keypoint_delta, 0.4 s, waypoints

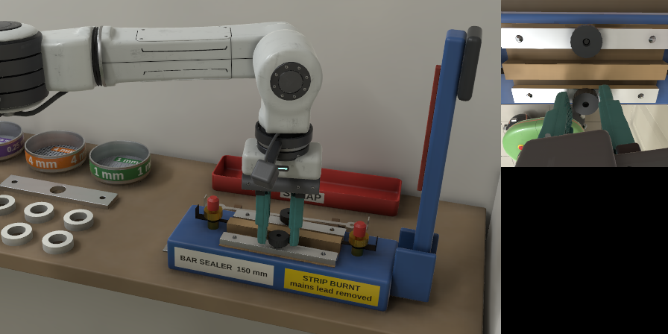R 50 537 817, 0 100 0, 100 0 -9, 30. Camera 618, 1 48 88, 100 -3 0

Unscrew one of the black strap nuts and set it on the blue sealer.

R500500500523500538478500463
